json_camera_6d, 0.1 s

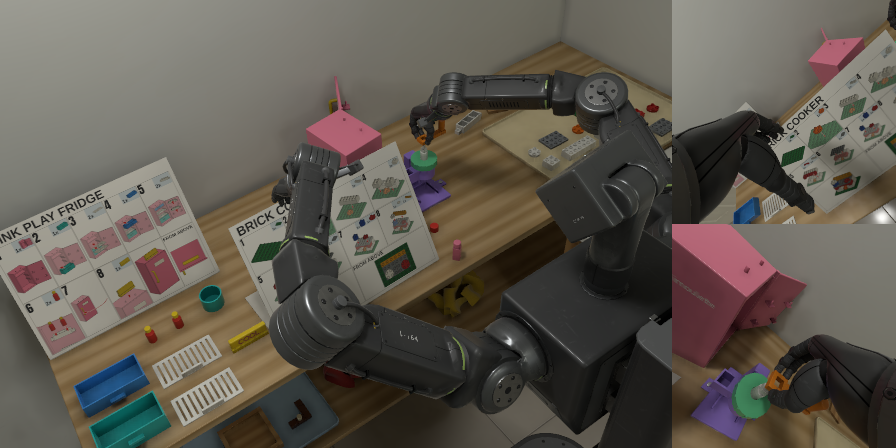R 208 -207 1579, 11 68 72, -50 -59 63, 20, tips 13 22 104, 20 54 105, 5 55 105, -8 35 48, -18 35 44. L -56 -23 1225, 11 70 70, 54 55 -64, 81, tips 13 10 103, 18 -89 104, 3 -90 105, -11 -90 102, -24 -88 86. Base. Camera 1178, -10 -70 -70
{"right": {"position": [0.208, -0.207, 1.579], "rotation": [-0.860, 0.429, -0.276, -0.499, -0.593, 0.632], "gripper": 0.020, "thumb": [0.013, 0.022, 0.104], "index": [0.020, 0.054, 0.105], "middle": [0.005, 0.055, 0.105], "ring": [-0.008, 0.035, 0.048], "little": [-0.018, 0.035, 0.044]}, "left": {"position": [-0.056, -0.023, 1.225], "rotation": [0.838, -0.443, 0.319, 0.536, 0.555, -0.637], "gripper": 0.081, "thumb": [0.013, 0.010, 0.103], "index": [0.018, -0.089, 0.104], "middle": [0.003, -0.090, 0.105], "ring": [-0.011, -0.090, 0.102], "little": [-0.024, -0.088, 0.086]}, "base": [0.000, 0.000, 0.000]}

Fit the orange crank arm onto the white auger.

{"right": {"position": [0.209, -0.201, 1.587], "rotation": [-0.863, 0.429, -0.266, -0.490, -0.583, 0.649], "gripper": 0.005, "thumb": [0.013, 0.030, 0.103], "index": [0.019, 0.050, 0.105], "middle": [0.005, 0.052, 0.104], "ring": [-0.008, 0.035, 0.048], "little": [-0.018, 0.034, 0.044]}, "left": {"position": [-0.056, -0.023, 1.224], "rotation": [0.838, -0.442, 0.320, 0.536, 0.555, -0.636], "gripper": 0.081, "thumb": [0.013, 0.010, 0.103], "index": [0.018, -0.089, 0.104], "middle": [0.003, -0.090, 0.105], "ring": [-0.011, -0.090, 0.102], "little": [-0.024, -0.088, 0.086]}, "base": [0.000, 0.000, 0.000]}
